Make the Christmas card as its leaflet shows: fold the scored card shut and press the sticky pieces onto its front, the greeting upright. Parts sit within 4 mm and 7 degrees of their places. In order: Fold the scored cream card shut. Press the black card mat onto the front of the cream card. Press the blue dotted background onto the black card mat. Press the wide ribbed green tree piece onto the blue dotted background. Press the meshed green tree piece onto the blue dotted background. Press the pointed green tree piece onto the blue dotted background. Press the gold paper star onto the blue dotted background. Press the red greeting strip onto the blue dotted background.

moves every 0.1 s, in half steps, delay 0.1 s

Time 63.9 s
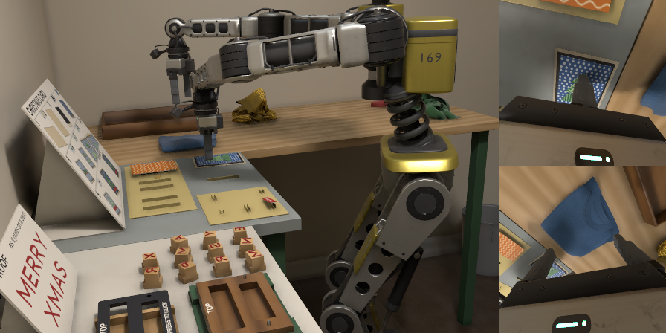C518 R447574659501600500520500598110e519522653 L469607604500600500483500599000e495534539

L498482498
L489464489
L478454475500500500528
L459458457500498500500
L444468438500496500500
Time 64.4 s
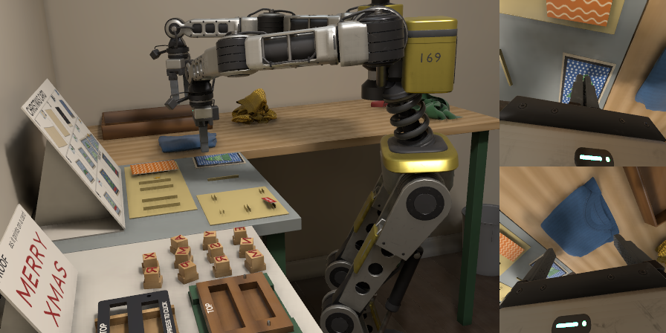C518 R447574659501600500520500598110e519522653 L464599598500600500483500598028e493530534

L435480428500496500500
L433490427500496500500
L431498427500496500500
L433504427500494500500
L439512432
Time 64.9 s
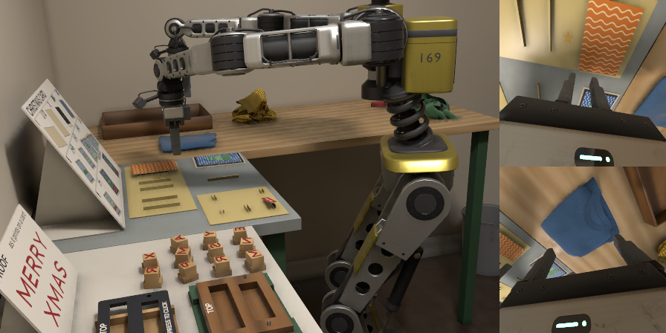C518 R447574659501600500520500598110e519522653 L448596581500600500479500598028e492528525

L448520443500496500500
L463524462
L478522477
L491514491498500502500
hold
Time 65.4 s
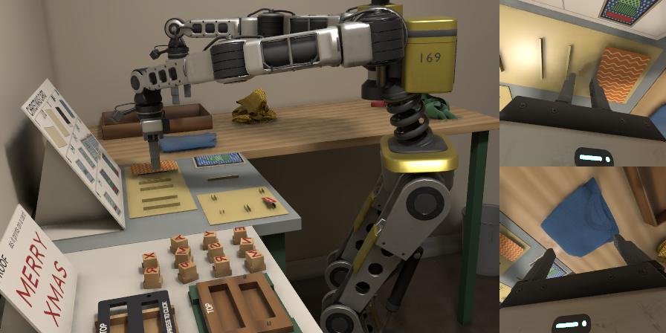C518 R447574659501600500520500598110e519522653 L438601569500600500477500597028e492532523

hold
hold
L498518500
L496534500
L498536500
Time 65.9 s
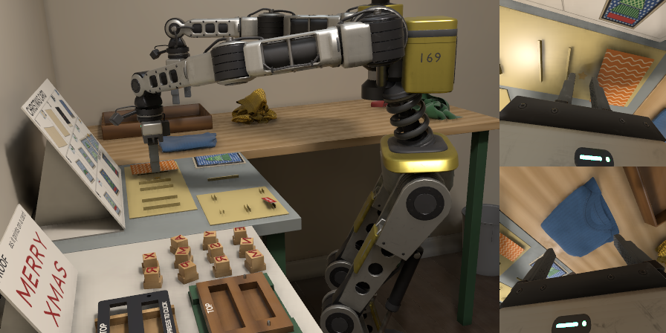C518 R447574659501600500520500598110e519522653 L437605569500600500477500597028e492535525

L500524500
L500514500
hold
L500502500
L500502500500500500485
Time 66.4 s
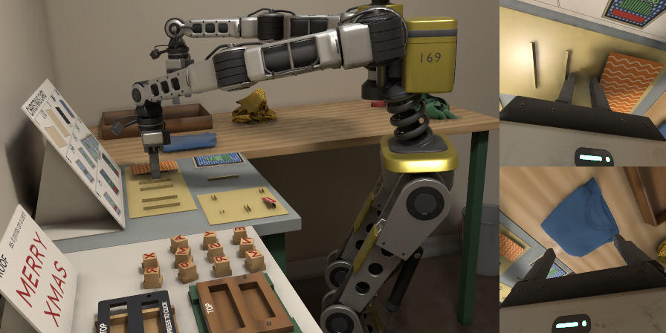C518 R447574659501600500520500598110e519522653 L437608569500600500477500597028e493536526

hold
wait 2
L500500500500500500493
L500490500500500500504
L502476502
L509464511
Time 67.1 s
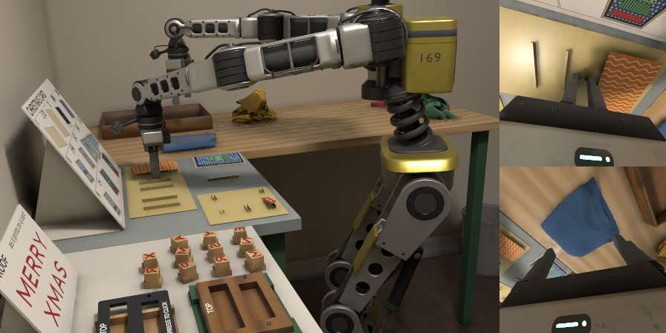C518 R447575659501600500520500598110e519522653 L437606569500600500477500597019e492535525

L518460523
L533464542500502498500
L546470559500504498500
L555480570500504500500
L557488574500504500500
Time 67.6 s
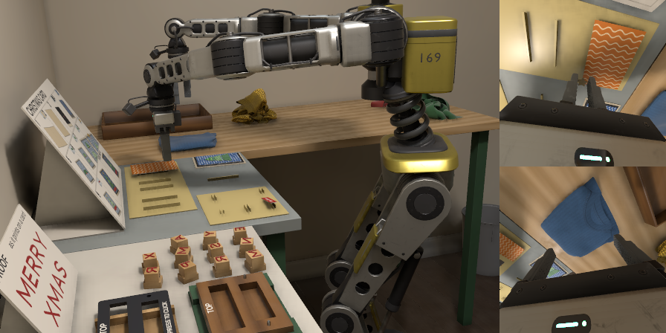C518 R447574659501600500520500598110e519522653 L447598582500600500479500598019e492530527

L557498574502504500500
L557504572502504500500e507494540
L551512565
L542518555500502500500
L529524536
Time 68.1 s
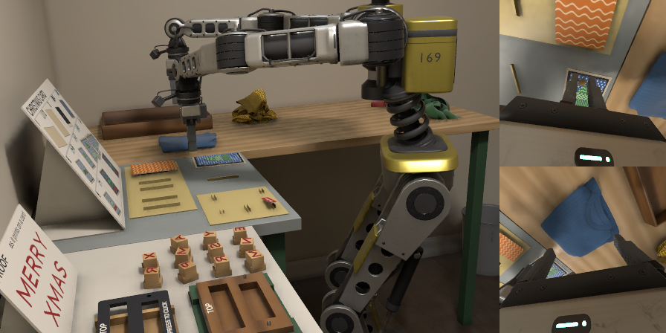C518 R447574659501600500520500598110e519522653 L461599600500600500482500598019e494530537

L515524519500502500500
L505516508
hold
hold
hold
L500512500
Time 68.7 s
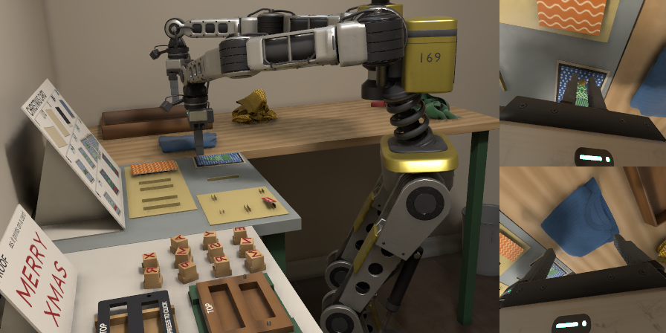C518 R447574659501600500520500598110e519522653 L463603603500600500482500598019e495532540

L500522500500500498500
L500522500
L500514500
L500508500
L500504500500500500515
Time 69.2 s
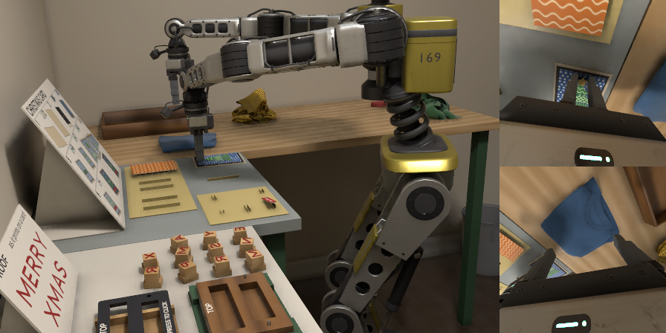C518 R447574659501600500520500598110e519522653 L463607602501600500482500598019e496534541

L500502500500500500510
hold
hold
hold
hold
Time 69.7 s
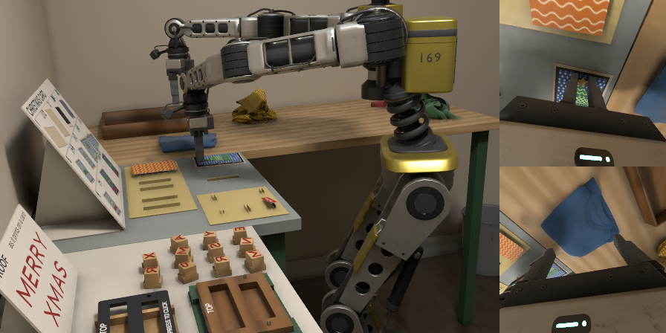C518 R447574659501600500520500598110e519522653 L463607603501600500482500598028e496535541

L500498500
L500490500
L500482500
hold
L502500500500500502500
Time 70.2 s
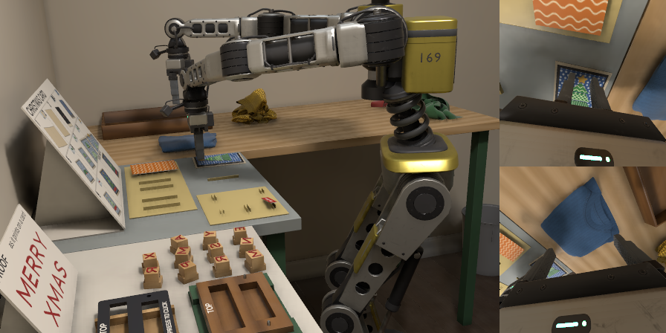C518 R447574659501600500520500598110e519522653 L463605603501600500482500598029e496533540

hold
hold
hold
L500500500500500500471
hold
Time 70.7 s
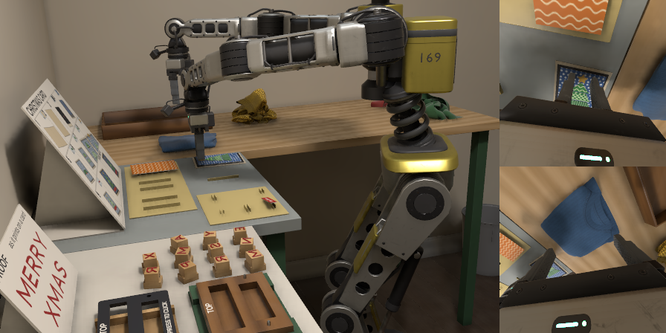C518 R447574659501600500520500598110e519522653 L464605602500600500482500598009e495533540

hold
hold
L500504500
L502512502
L504516502
L502514500
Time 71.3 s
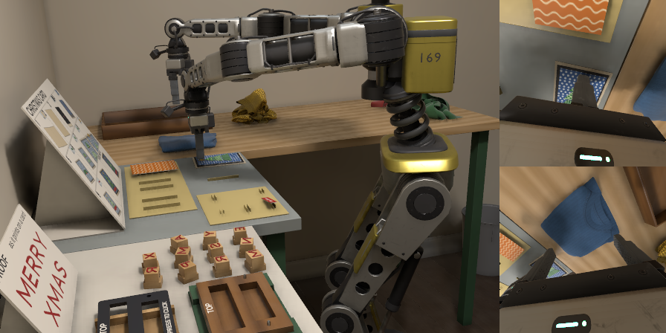C518 R447574659501600500520500598110e519522653 L464607603500600500483500598000e496534540

L500510500
hold
hold
L500496500
L502482496
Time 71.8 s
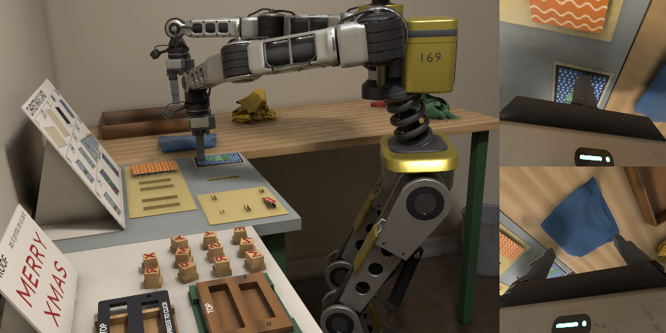C518 R447574659501600500520500598110e519522653 L464607603500600500483500598000e496534541

L511466479500492500500
L519458461500484502527
L526464444500474502500
L531474432500468502500
L535482427498464502500
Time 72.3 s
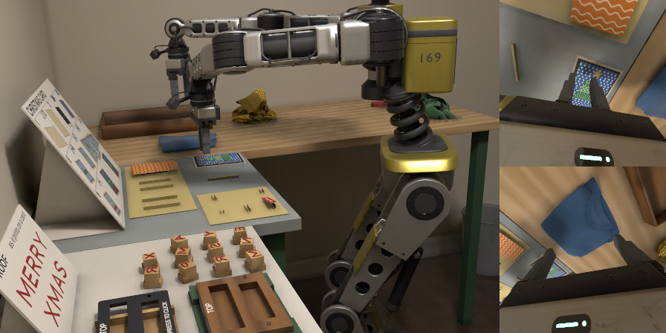C518 R447574659501600500520500598110e519522653 L469598591498600500466499594027e491527524

L535486429498462502500
L533488430498462502500
L533490430498462502500
L533492430498462502500
L533494432498462502500
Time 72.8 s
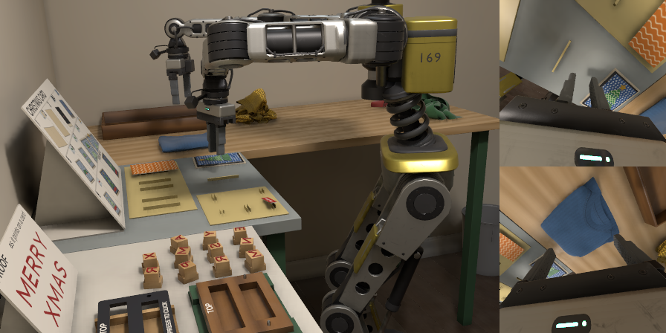C518 R447574659501600500520500598110e519522653 L479595572495600498435498576027e492522504

L533494432498462502500
L533496432498464502500e516486443
L533498432498464502500
L533496432496462502500
L533498432496462502500
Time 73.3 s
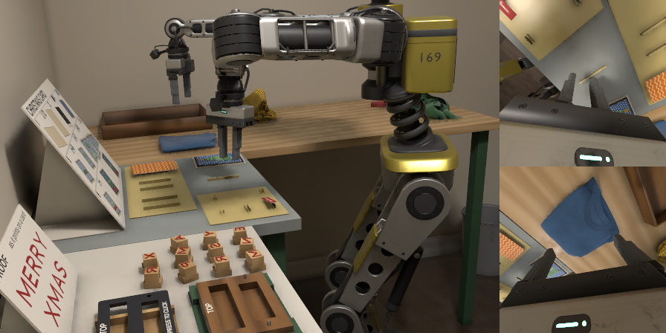C518 R447574659501600500520500598110e519522653 L488594554494600495413497549027e497519488

L533498432496464502500
L533500430496464500500
L533500430496462500500
L535502429496462502500
L535504429496464502500
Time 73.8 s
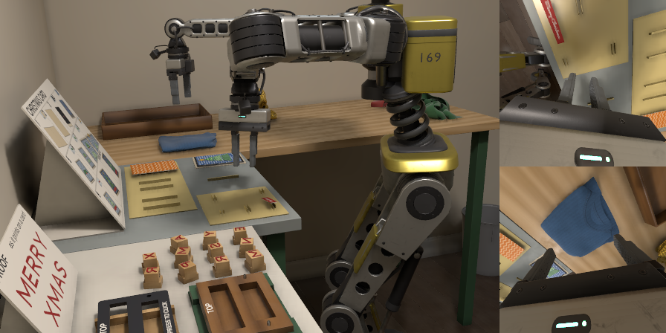C518 R447575659501600500520500598110e519522653 L496594537494599490402496520027e504519475

L535504429496464500500
L535506427496464500500
L535508427496464500500
L535512429496466500500
L526516446498476500500
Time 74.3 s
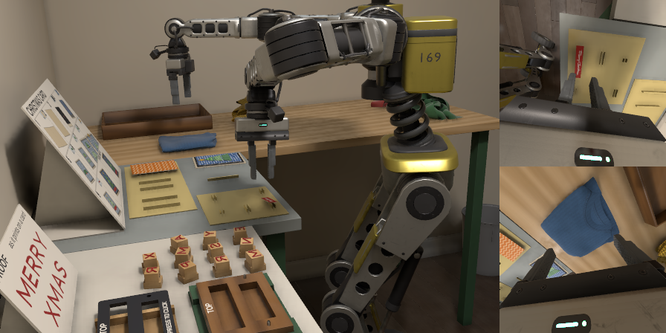C518 R447574659501600500520500598110e519522653 L506596515498599485402495483027e522523455

L517518463498488500500
L509510481
hold
hold
hold
L498506500502498494500
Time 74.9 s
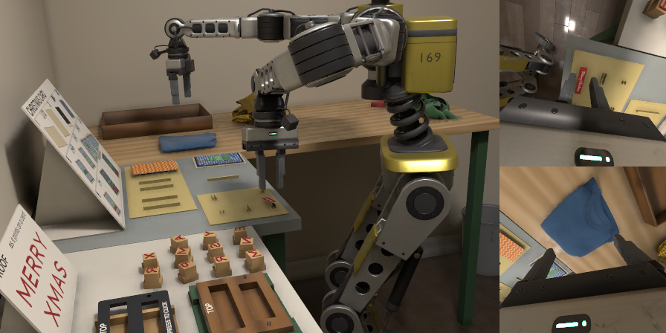C518 R447574659501600500520500598110e519522653 L509598510498599485403495478027e527524452

L498514498503496490500
L498518498503498488500
L498520498503498490500
L500520498
L502518496500500498500e494498502
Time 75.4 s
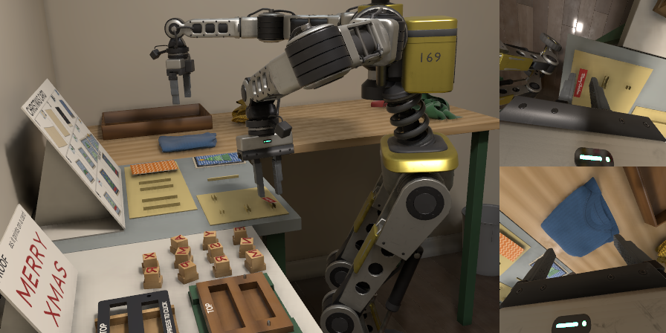C518 R447574659501600500520500598110e519522653 L508603510507599487403504475027e526525452

L502514498
L500510500
L500508500
L500504500
hold
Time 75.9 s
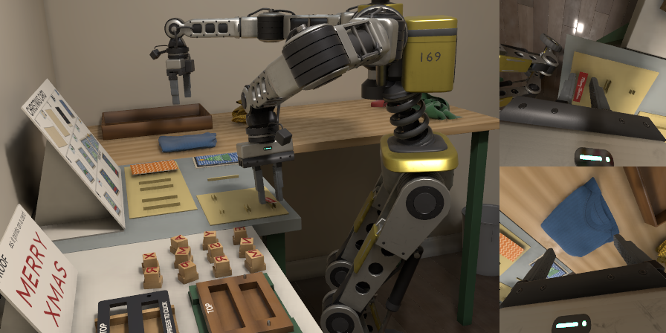C518 R447575659501600500520500598110e519522653 L508605510507599487403504476027e525525453

L500500500500500500482
hold
hold
hold
L500498500500500500495
L500488500
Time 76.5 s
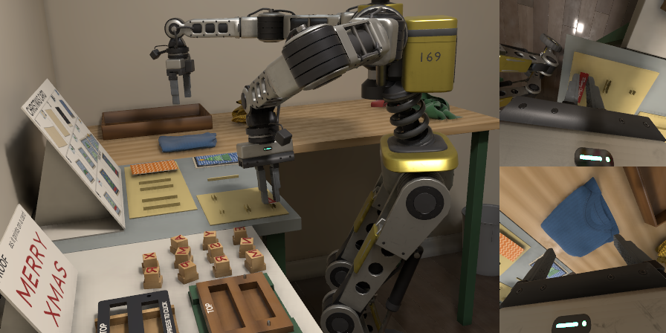C518 R447574659501600500520500598110e519522653 L508605510507599487403504476014e525525453

L498478506
L496472522
L491470541502500500500
L485472565504502502500
L480478586504502502500e426482563
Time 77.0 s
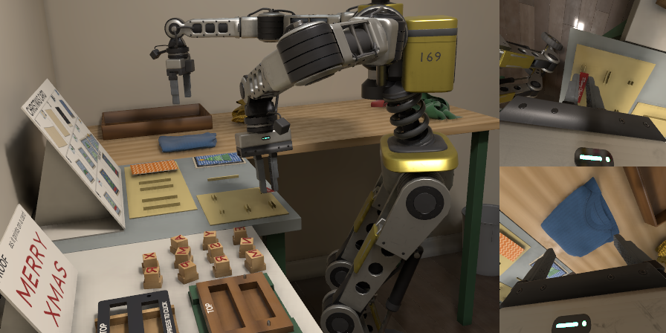C518 R447574659501600500520500598110e519522653 L507599516507599488403504476014e519523458

L479486598504502502500
L477490600504502502500
L479494600506502504500
L479496600506502504500
L477498600506502504500e454498585
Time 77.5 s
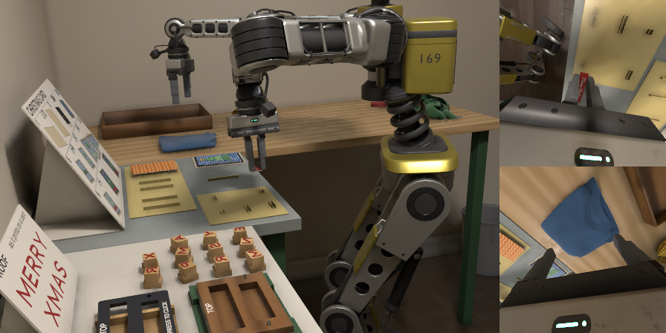C518 R447574659501600500520500598110e519522653 L501596542505600491402503478014e500521480

L477500600506502502500e462500585
L477502600506502502500e468504586
L477502600506502504500
L477504600506502504500
L479508600506502504500
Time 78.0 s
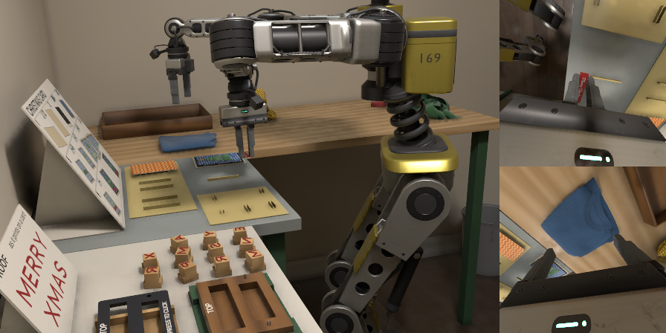C518 R447574659501600500520500598110e519522653 L495596569503600496402502480014e492522504

L477508600506502504500
L477512598506502504500
L478516590506502504500
L483520577506502502500
L488520555
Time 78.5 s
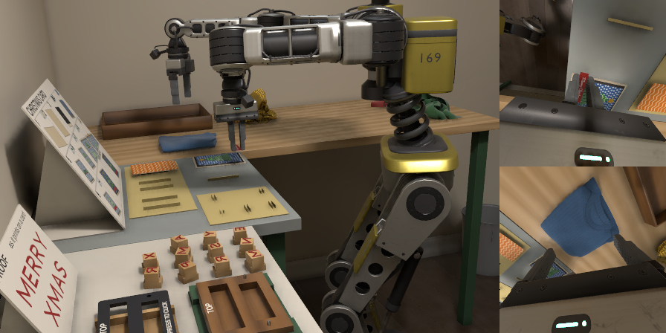C518 R447574659501600500520500598110e519522653 L490599595501600501402501482014e492527526

L490520533502500502500
L495514512
L498506502
hold
hold
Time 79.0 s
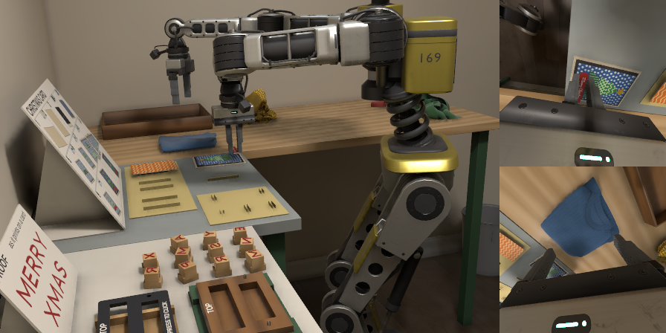C518 R447574659501600500520500598110e519522653 L488603602500600502402500482014e493530531

L500510500498500500500
L502520500496498500500
L502520500
L500514500498500500500
L498508500
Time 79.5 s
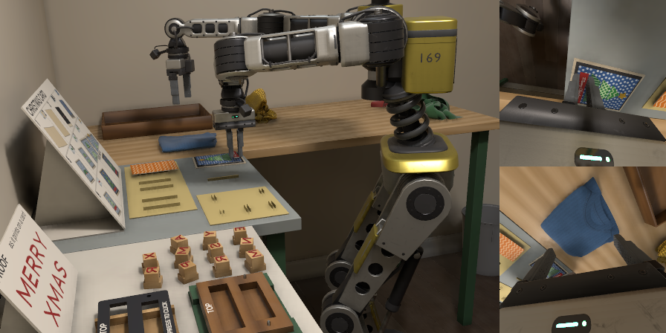C518 R447574659501600500520500598110e519522653 L488606602500600500402500481014e493531532

L500504500500500500514
L500502500500500500510
L500500500
hold
L502498500
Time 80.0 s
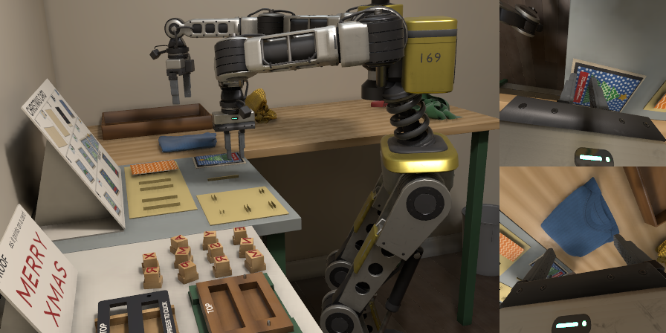C518 R447574659501600500520500598110e519522653 L488607602500600500402500481024e493532532

L500488500
L498480502500500500476
L497486510
L497496520
L496506524
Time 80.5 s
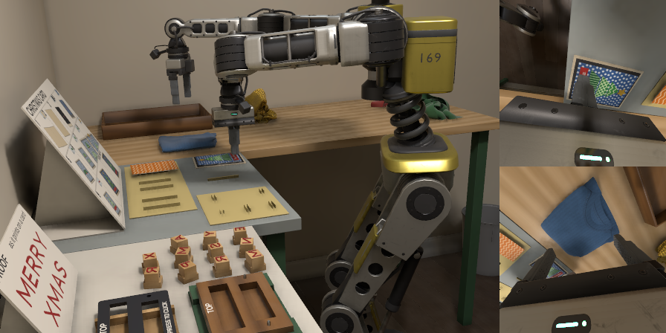C518 R447574659501600500520500598110e519522653 L488604604500600500402500481000e494531534

L496510522
L497506514
L498502504
hold
hold
L500508500
